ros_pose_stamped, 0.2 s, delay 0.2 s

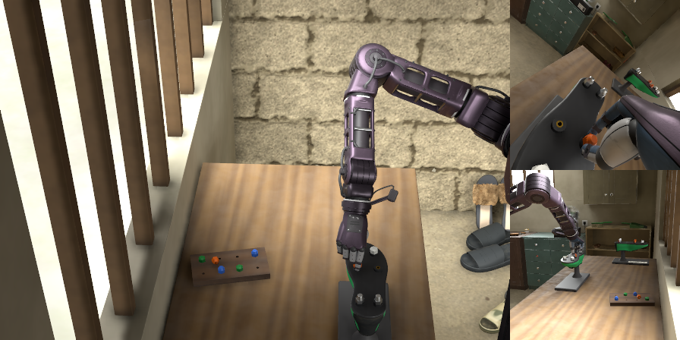R 479 -149 167, 0 0 -100, 71 70 0, 4, tips 13 28 104, 14 50 106, 5 38 53, -8 35 48, -18 34 43. Base. Camera 1427 904 1451, -44 -68 -59, -83 56 -3
pose: {position: {x: 0.4788, y: -0.1492, z: 0.1670}, orientation: {x: -0.385, y: -0.923, z: -0.001, w: 0.001}}
gripper: {position: 0.0036}
thumb: {thumb_x: 0.0128, thumb_y: 0.0279, thumb_z: 0.1035}
index: {index_x: 0.0140, index_y: 0.0504, index_z: 0.1058}
middle: {middle_x: 0.0054, middle_y: 0.0377, middle_z: 0.0528}
ring: {ring_x: -0.0082, ring_y: 0.0347, ring_z: 0.0475}
little: {little_x: -0.0182, little_y: 0.0345, little_z: 0.0431}
base: {forward: 0.0000, left: 0.0000, turn_left: 0.000}

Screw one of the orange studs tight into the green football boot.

pose: {position: {x: 0.4777, y: -0.1492, z: 0.1672}, orientation: {x: -0.615, y: -0.789, z: 0.000, w: 0.003}}
gripper: {position: 0.0000}
thumb: {thumb_x: 0.0171, thumb_y: 0.0467, thumb_z: 0.0962}
index: {index_x: 0.0172, index_y: 0.0273, index_z: 0.0954}
middle: {middle_x: 0.0054, middle_y: 0.0377, middle_z: 0.0527}
ring: {ring_x: -0.0082, ring_y: 0.0357, ring_z: 0.0465}
little: {little_x: -0.0182, little_y: 0.0355, little_z: 0.0431}
